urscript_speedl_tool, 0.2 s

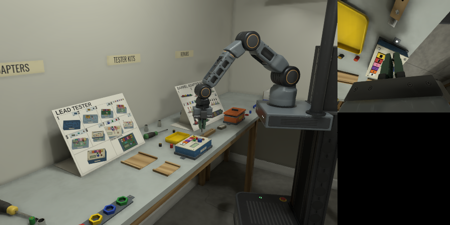R 173 437 1251, 1 100 0, 100 -1 5, 7. Base. Camera 540, 0 28 96, 100 1 0

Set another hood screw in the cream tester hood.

speedl(in_tool([-0.141, -0.067, -0.012, 0.01, 0.01, -1.16]), a=5)
rq_move(255)
set_base([0.000, 0.000, 0.00])
